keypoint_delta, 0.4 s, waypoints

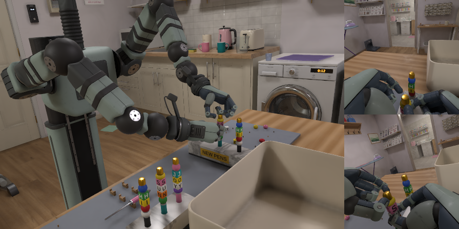R 113 299 719, 55 37 75, 81 -1 -59, 1, tips 13 31 104, 13 50 105, 6 38 52, -8 36 47. L 120 268 720, -7 71 -70, -100 -1 9, 14, tips 14 -21 91, 14 -58 92, 5 -37 63, -9 -34 55. Base. Camera 410, -3 32 95, 100 8 0

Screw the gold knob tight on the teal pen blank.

R501500500495501503502501497t507537477i510460471m500500501r500500500 L501501498509500500492500501t500495500i501508500m499500500r501500500 B500500499
